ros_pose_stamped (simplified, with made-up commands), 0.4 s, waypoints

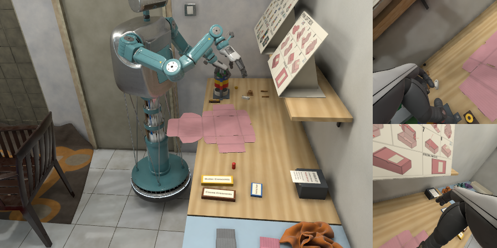R 612 -133 406, 22 21 -95, 72 -70 2, 96, tips 15 -17 120, 21 110 123, 4 111 122. L 415 264 168, 4 -5 -100, -96 -28 -2, 18, tips 16 -24 106, 17 -70 108, 6 -43 74. Base. Camera 935 -1541 988, -35 78 -53, 92 38 -5
right_pose: {position: {x: 0.6117, y: -0.1331, z: 0.4062}, orientation: {x: -0.909, y: -0.387, z: -0.144, w: 0.052}}
right_gripper: {position: 0.0960}
right_thumb: {thumb_x: 0.0154, thumb_y: -0.0171, thumb_z: 0.1205}
right_index: {index_x: 0.0207, index_y: 0.1096, index_z: 0.1227}
right_middle: {middle_x: 0.0044, middle_y: 0.1110, middle_z: 0.1224}
left_pose: {position: {x: 0.4149, y: 0.2641, z: 0.1677}, orientation: {x: 0.800, y: -0.600, z: 0.031, w: 0.008}}
left_gripper: {position: 0.0180}
left_thumb: {thumb_x: 0.0165, thumb_y: -0.0238, thumb_z: 0.1062}
left_index: {index_x: 0.0170, index_y: -0.0701, index_z: 0.1076}
left_middle: {middle_x: 0.0061, middle_y: -0.0434, middle_z: 0.0741}
base: {forward: 0.0000, left: 0.0000, turn_left: 0.000}

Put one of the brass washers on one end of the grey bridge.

right_pose: {position: {x: 0.6116, y: -0.1330, z: 0.4062}, orientation: {x: -0.909, y: -0.387, z: -0.144, w: 0.052}}
right_thumb: {thumb_x: 0.0154, thumb_y: -0.0173, thumb_z: 0.1204}
right_index: {index_x: 0.0211, index_y: 0.1106, index_z: 0.1210}
left_pose: {position: {x: 0.3898, y: 0.2499, z: 0.0474}, orientation: {x: 0.797, y: -0.604, z: 0.014, w: -0.017}}
left_gripper: {position: 0.0186}
left_thumb: {thumb_x: 0.0172, thumb_y: -0.0235, thumb_z: 0.1061}
left_index: {index_x: 0.0170, index_y: -0.0708, index_z: 0.1078}
left_middle: {middle_x: 0.0061, middle_y: -0.0435, middle_z: 0.0745}
